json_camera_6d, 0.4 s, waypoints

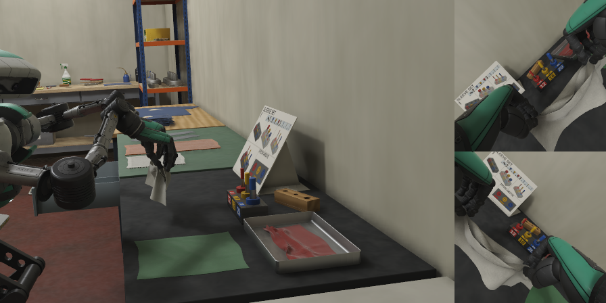R -183 45 1644, 20 95 25, 90 -28 34, 0, tips 16 38 123, 21 51 126, 5 52 125, -13 47 122, -28 49 110. L -223 12 1820, 21 96 19, -98 20 3, 0, tips 15 -33 124, 22 -46 124, 3 -47 125, -13 -47 121, -27 -49 109. Base. Camera 526, -5 -98 -19
{"right": {"position": [-0.183, 0.045, 1.644], "rotation": [-0.391, -0.159, 0.907, 0.899, -0.276, 0.339], "gripper": 0.000, "thumb": [0.016, 0.038, 0.123], "index": [0.021, 0.051, 0.126], "middle": [0.005, 0.052, 0.125], "ring": [-0.013, 0.047, 0.122], "little": [-0.028, 0.049, 0.110]}, "left": {"position": [-0.223, 0.012, 1.820], "rotation": [0.007, 0.191, -0.982, -0.978, 0.205, 0.032], "gripper": 0.000, "thumb": [0.015, -0.033, 0.124], "index": [0.022, -0.046, 0.124], "middle": [0.003, -0.047, 0.125], "ring": [-0.013, -0.047, 0.121], "little": [-0.027, -0.049, 0.109]}, "base": [0.000, 0.000, 0.000]}

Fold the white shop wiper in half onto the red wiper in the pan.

{"right": {"position": [-0.183, 0.045, 1.644], "rotation": [-0.389, -0.160, 0.907, 0.900, -0.275, 0.337], "gripper": 0.000, "thumb": [0.020, 0.073, 0.104], "index": [0.018, 0.026, 0.113], "middle": [0.005, 0.041, 0.119], "ring": [-0.013, 0.047, 0.121], "little": [-0.028, 0.049, 0.110]}, "left": {"position": [-0.223, 0.012, 1.820], "rotation": [0.007, 0.191, -0.982, -0.979, 0.202, 0.032], "gripper": 0.000, "thumb": [0.020, -0.072, 0.104], "index": [0.019, -0.027, 0.114], "middle": [0.005, -0.036, 0.119], "ring": [-0.013, -0.048, 0.121], "little": [-0.027, -0.049, 0.109]}, "base": [0.000, 0.000, 0.000]}
